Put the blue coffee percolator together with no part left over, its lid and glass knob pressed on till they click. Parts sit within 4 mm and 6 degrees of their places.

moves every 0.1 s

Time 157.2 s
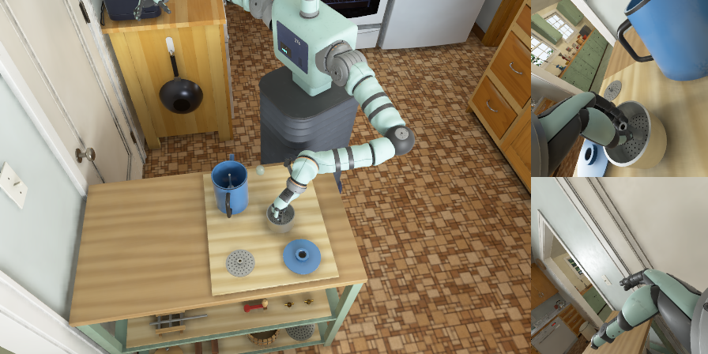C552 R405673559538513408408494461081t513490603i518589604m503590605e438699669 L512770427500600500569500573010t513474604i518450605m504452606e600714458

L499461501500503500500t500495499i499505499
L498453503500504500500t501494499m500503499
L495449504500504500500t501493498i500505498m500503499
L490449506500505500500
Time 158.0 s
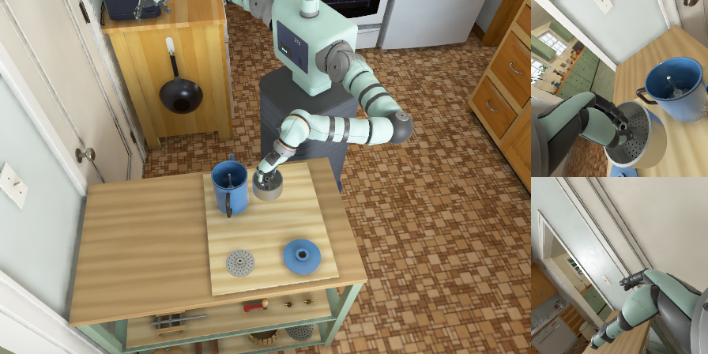C552 R405673559538513408408494461081t513490603i518589604m503590605e438699669 L498732435500600500578500562009t513474604i518451605m504453605e593696453

L458482523500505500500
L455488525499505501500
L456493525500504501500
L460499523500504500500
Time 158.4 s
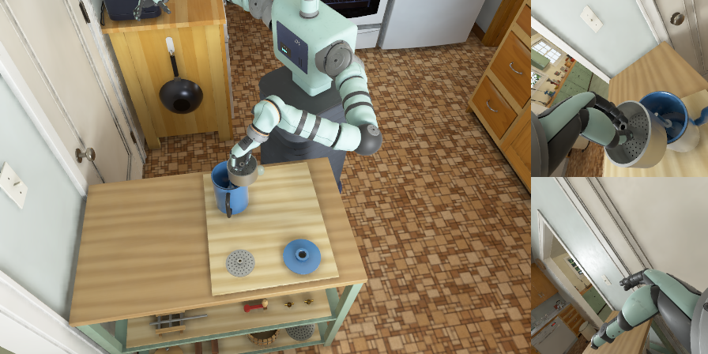C552 R405673559538513408408494461081t513490603i518589604m503590605e438699669 L479728445501600500582499557009t513473604i518451605m504453605e572703448

L466504520500504501500
L479508514500503501500e476516502
L490510507500502501500
L497506502t499495499i500503499m500502499
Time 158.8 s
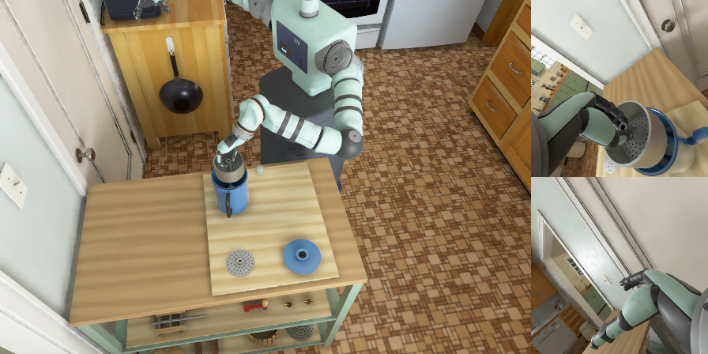C552 R404673559538513408408494461081t513490603i518589604m503590605e438699670 L470732450500600500585500553009t513474604i518451605m504453605e560709449

L501501501500501501500
hold
Lt500495499
hold
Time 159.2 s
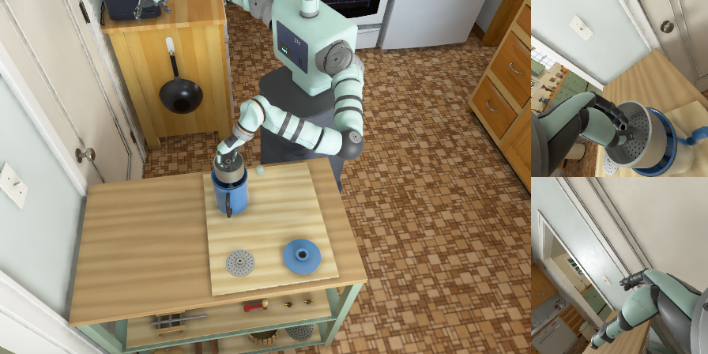C552 R405673559538513408408494461081t513490603i518589604m503590605e438699670 L470732450500600500585500553009t512474605i518451605m504453605e560709449

hold
hold
L502498499
hold
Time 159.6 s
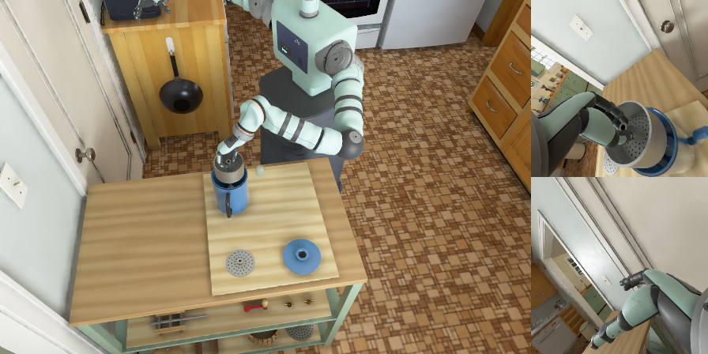C552 R405673559538513408408494461081t513490603i518589604m503590605e438699670 L470732450500600500585500553009t512474605i518451605m504453605e560709449

hold
hold
L500502501
L500506501
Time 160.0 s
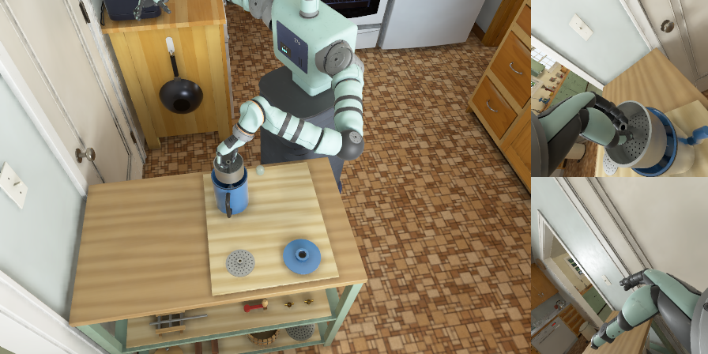C552 R405673559538513408408494461081t513490603i518589604m503590605e438699670 L470734450500600500585500553009t512474605i518451605m504453605e560710449

L500506501500500501500
L501504500
L501504500
L501506500
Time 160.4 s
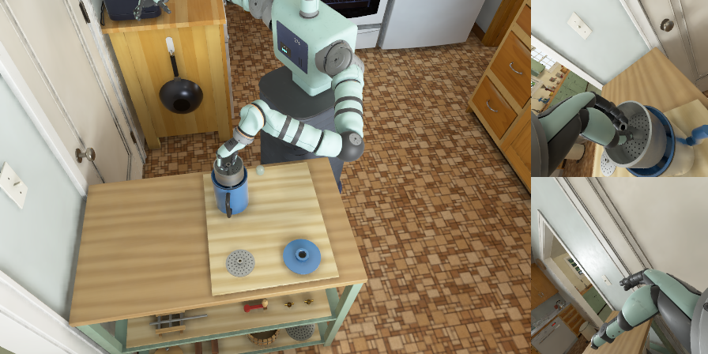C552 R405673559538513408408494461081t513490603i518589604m503590605e438699670 L469737450499600500585501553009t512474605i518451605m504453605e561712449

L501511501
L501516501
L501521500
L501524500
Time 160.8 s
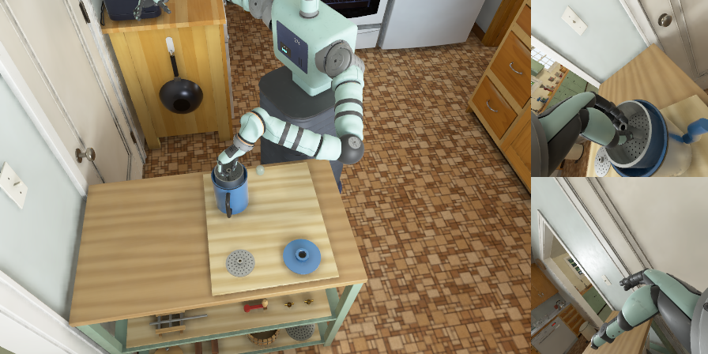C552 R405673559538513408408494461081t513490603i518589604m503590605e438699670 L469745450499600500585501553009t512474605i518451605m504453605e562716450

L502524501
L502521501
L501515501
L501509500t501496499i500502500m500501500
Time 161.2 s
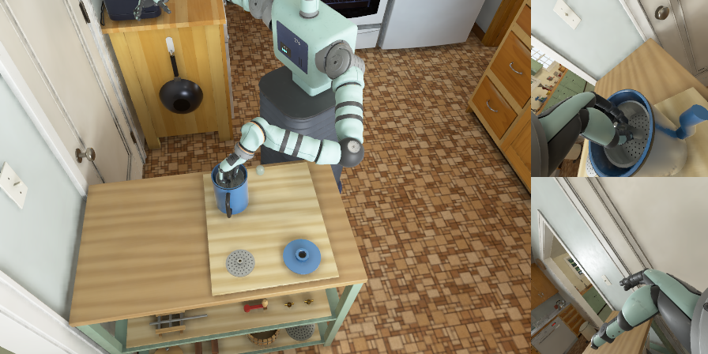C552 R405673559538513408408494461081t513490603i518589604m503590605e438699670 L469754450499600500585501552009t512474605i518451605m504453605e563721451

L501504500t500499500i500501500
L501501500t500501500i500499500m500499500
Lt500502500m500499500
Lt500502500i500498500m500498500
Lt500502500i500497500m500497500
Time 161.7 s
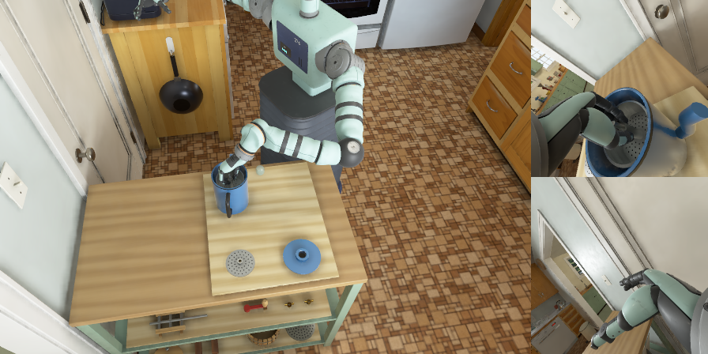C552 R405673559538513408408494461081t513490603i518589604m503590605e438699670 L469755450499600500585501553013t513476605i518450605m504451606e563722452

Lt500505500i500494500m500492500
Lt500503500i500494500m500492500
Li500495500
Lm500497500
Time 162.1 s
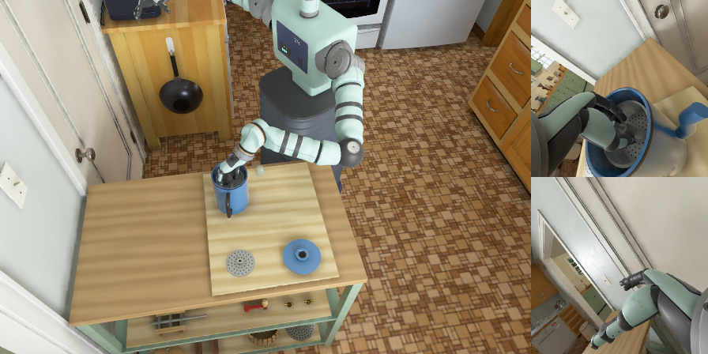C552 R405673559538513408408494461081t513490603i518589604m503590605e438699670 L469755450499600500585501553023t512479605i518444605m503443605e563722452

L501498501
L501490501
L501480500t500501500i500498500m500499500
L501468499500499500500t500502500i499497500m500498500
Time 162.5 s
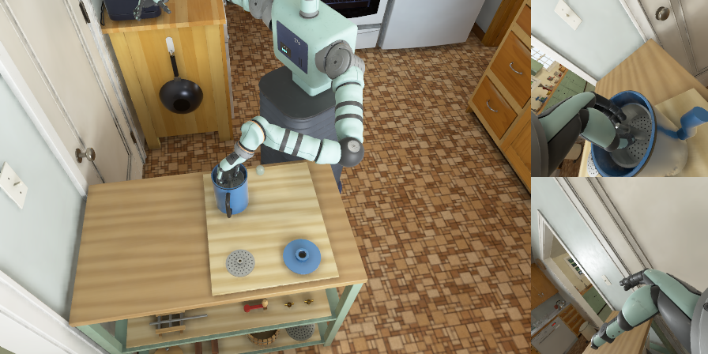C552 R405673559538513408408494461081t513490603i518589604m503590605e438699670 L469751450499600500585501553025t512480605i518442605m503442606e563720451

L502460497500498500500m500498500
L504468483500496500500i500499500
L507483464500493500500
L509496454501492500500
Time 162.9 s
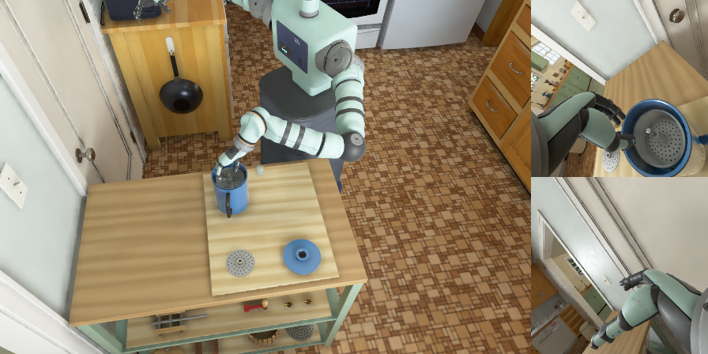C552 R405673559538512408408494461081t513490603i518589604m503590605e438699670 L471738442499600500581501558028t512481605i518440605m503440606e563712449

L510506452500493500500
L510510453499494500500
L509512454499494500500
L509515455499494500500
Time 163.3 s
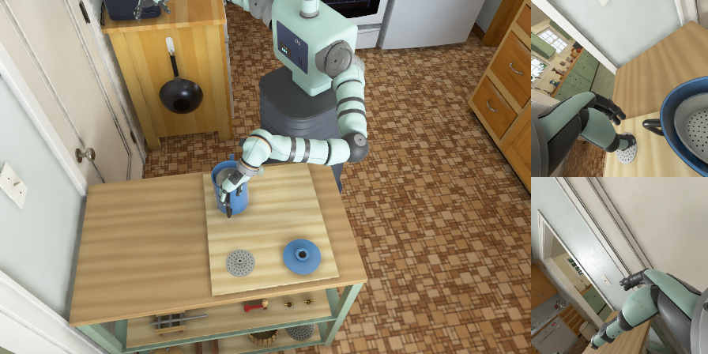C552 R405673559538513408408494461081t513490603i518589604m503590605e438699670 L475743420499600501575500566029t512481605i518440605m503440606e564713449

L509518456499494500500
L508521458499493500500
L508525460499493500500
L507531464499493500500
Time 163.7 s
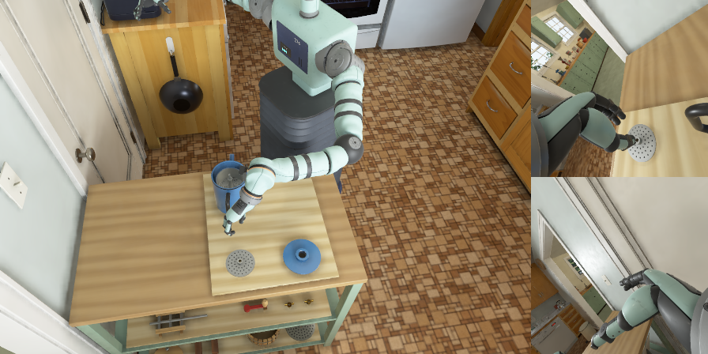C552 R405673559538513408408494461081t513490603i518589604m503590605e438699670 L478752401500600501568500573029t512481605i518440605m503440606e561716450

L506536469499493500500
L505539478499493500500
L503541487499493500500
L502534494499495500500
